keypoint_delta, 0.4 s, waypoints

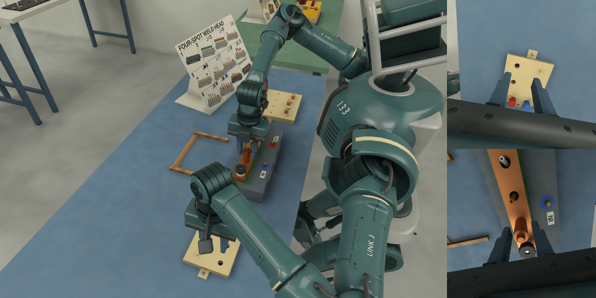R 69 624 666, 0 100 0, 94 0 -35, 34. L -24 615 352, 0 100 -1, -94 0 34, 35. Base. Camera 736, 0 68 74, 100 1 0

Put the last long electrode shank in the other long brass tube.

R502461517501499499501499499 L500500500 B500500500
